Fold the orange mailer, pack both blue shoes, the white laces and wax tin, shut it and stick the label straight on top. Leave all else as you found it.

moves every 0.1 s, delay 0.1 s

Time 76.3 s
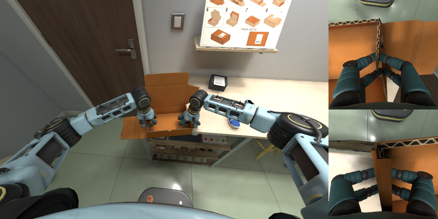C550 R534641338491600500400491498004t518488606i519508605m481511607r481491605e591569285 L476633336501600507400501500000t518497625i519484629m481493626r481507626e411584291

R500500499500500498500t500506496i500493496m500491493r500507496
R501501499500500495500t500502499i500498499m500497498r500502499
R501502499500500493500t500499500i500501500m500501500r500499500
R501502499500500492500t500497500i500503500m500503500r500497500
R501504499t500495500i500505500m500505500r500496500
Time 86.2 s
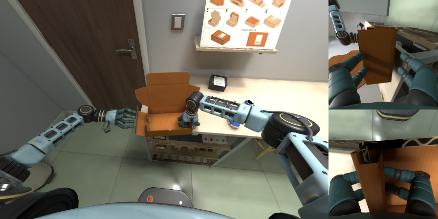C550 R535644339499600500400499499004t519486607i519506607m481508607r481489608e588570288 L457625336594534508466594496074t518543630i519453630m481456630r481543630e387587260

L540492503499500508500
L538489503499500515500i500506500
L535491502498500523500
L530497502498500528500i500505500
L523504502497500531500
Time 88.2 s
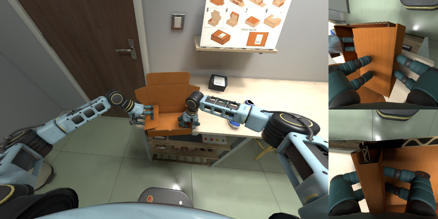C550 R535644339499600500400499499004t519486607i519506607m481508607r481489608e588570288 L479626338556583504418556492047t519535621i519472612m481472612r481534620e395581280

L503503500498499533500t500487489i500503502m500503502r500485489
L503504500498500533500t500488489i500502502m500502502r500486489
L502505500498500531500i500503500m500503500r500492494
L501506500498500528500t500497497i500505497m500506497r500494496
L500509500498500521500t500496497i500506496m500507496r500493495
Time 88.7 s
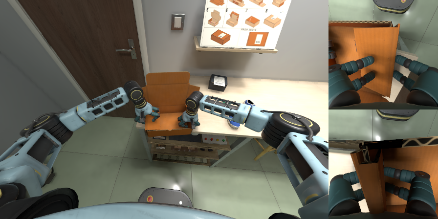C550 R535644339499600500400499499004t519486607i519506607m481508607r481489608e588570288 L479627338517599501402517491036t519528616i519476612m481476612r481527616e408578293

L499513500499500515500t499495497i500507496m500507496r500492495e520496512
L499515500499500510500t500493494i500507495m500508495r500490492
L499517500499500507500t500494495m500507495r500490493
L500518500499500506500t500495495i500505495m500507495r500493494
L499519499499500505500t500494497i500508496m500509495r500493497
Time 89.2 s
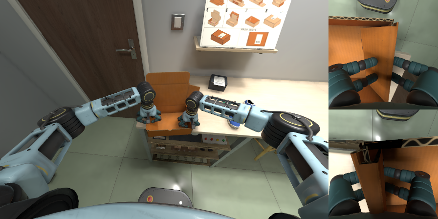C550 R535644339499600500400499499004t519486607i519506607m481508607r481489608e588570288 L478632338494600500401494490021t518521609i519484606m481483606r481518607e417577298

L499521499499500505500t500494496m500508497r500493497
L500523499498501504500t500497499i500503501m500504500r500496501
L500524499498501504500t500499500i500499503m500500503r500499503
L499528499498501504500t500500501i500497504m500498504r500500503
L499527499498500503500t500501501i500497504m500498504r500501504
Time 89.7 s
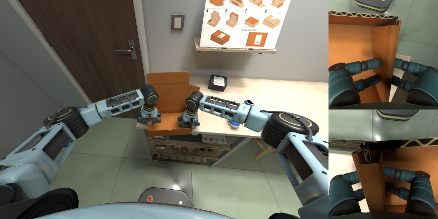C550 R535644340499600500400499499004t519486607i519506607m481508607r481489608e588570289 L477635339489599500401489490014t518518607i519488604m481487604r481516603e419578299

Lt500501501i500497504m500498504
Lm500499504r500500504
Lt500500501i500498503
Lm500499503r500500502
L497512499i500498503m500499503
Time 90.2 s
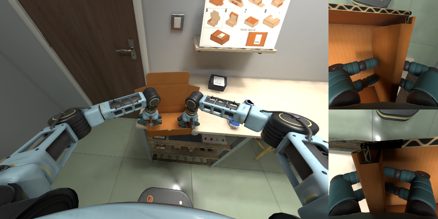C550 R534644340499600500400499499004t519486607i519506607m481508607r481489608e588570289 L477638339486599500401486491020t518520607i519484605m481483605r481520607e420579299

Lt500499501i500500502m500501503r500498500
Rt500506496i500488489r500514487 Lt500494498i500506499m500507500r500492497
Lt500490494i500512494m500513494r500485491
Lt500488493i500514492m500515492r500483489
Li500514492
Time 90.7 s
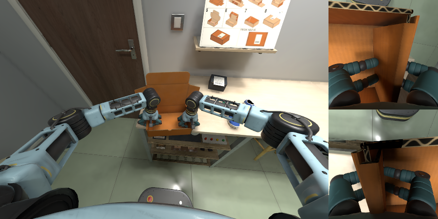C550 R534644340499600501400499499004t519486607i519506607m481508607r481489608e588570288 L477639339486599499401486491018t518519607i519485605m481485605r481518607e420579299

L500508499500500497500i500510495m500510495
Rt500507494i500489490r500513489 L502505499500500494500t500491494i500508498m500509498r500487494
L502505499500500491500
L501505499500500489500m500509497
L501506499500500489500i500508495m500509494
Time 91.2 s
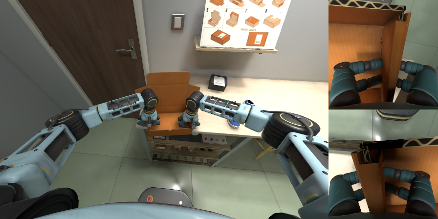C550 R535644339499600501400499499004t519486607i519506607m481508607r481489608e588570288 L476640339490599499401490490003t518513606i519494603m481492603r481512604e418580298

L501506499500501489500
L501506499500501489500m500510493r500488494
L501506499501500489500
L500506499500500492500
hold
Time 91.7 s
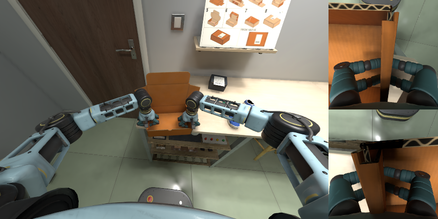C550 R535644339499600501400499499004t519486607i519506607m481508607r481489608e588570288 L477640339504600501401504490003t518512606i519493604m481492604r481511604e412581295

L500506499i500510492m500511491r500489495
hold
hold
L500507499499500501500t500496497i500505496m500506495r500495498
L499508499499500504500t500499500i500499500m500500501r500500499
L499509499499500506500t500502500i500498500m500498500r500502500
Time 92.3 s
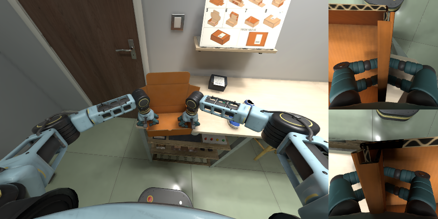C550 R534644339499600501400499499004t519486607i519506607m481508607r481489608e588570288 L477640338506600501401507490004t518512606i519492604m481491605r481511604e411581294

L499510499499500506500t500504500i500497500m500496500r500504501
L499511499499500505500t500504500i500497500r500504501
L499510499
L500508499t500500499r500501500
L500508500i500499501
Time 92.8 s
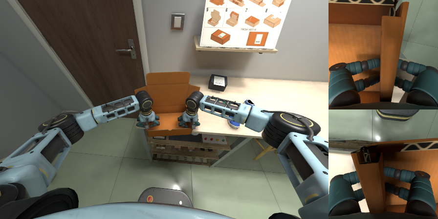C550 R535644339499600501400499499004t519486607i519506607m481508607r481489608e588570288 L476643338499600500400499490013t518517607i519488604m481487605r481515604e414581295

L500508500i500499501r500499500
L500509500
L500511500
L500513499t500499500i500497501m500497501r500501501
Lt500501501i500495502m500496503r500503503
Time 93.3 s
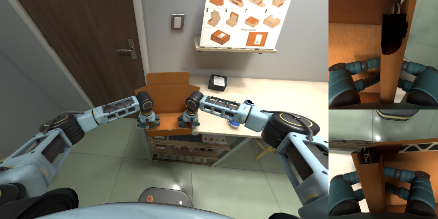C550 R534644340499600501400499499004t519486607i519506607m481508607r481489608e588570288 L476644339499600500400499490013t518517607i519487605m481487605r481514604e414582295

L499512499t500502502i500495503m500495504r500504504
Li500496503
Lr500503503
Li500498502m500498502
Lt500501500i500497502m500497502r500501501
Lt500495501i500503502m500503502r500495501
R501505500500498499500 L500510500499501500500t500495500r500495500
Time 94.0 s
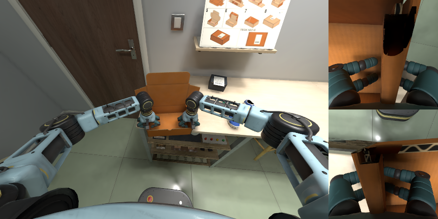C550 R534644340499600501400499499004t519486607i519506607m481508607r481489608e588570289 L476644339499600500400500490020t518519609i519483607m481483608r481519609e414582295

R501504500500497499500 L500509500t500495500i500504501m500504501r500495500
R500504500500496499500t500506496 L500507500499501500500t500499500i500504501m500504501r500495500
R500503499500496500500 L500505500499501500500i500504501m500504501r500495500
R500502499500496500500 L501503500i500504501m500504501r500500499
R500500499500496500500 L501501500499502500500i500504501m500504501r500501499
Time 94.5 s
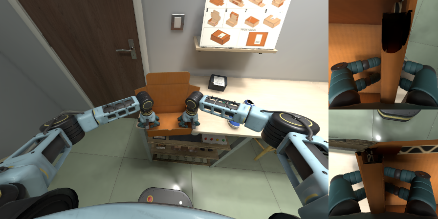C550 R535644339500600501400500496004t519487607i519506608m481508607r481488608e588570288 L476644339500600500400500491010t518515609i519489608m481488608r481513610e415582295

R500495499i500488489r500514488 L501495500i500504501m500502501
R500489499500497500500e502492501 L501489500i500500501m500499500r500499499
R500483499e502489502 L501483499t500495497i500504496m500505496r500492496
R500480498 L500480498500500500500t500491494i500510491m500511491r500487491
R500484497r500515488 L500484498t500489491i500514487m500514488r500484487
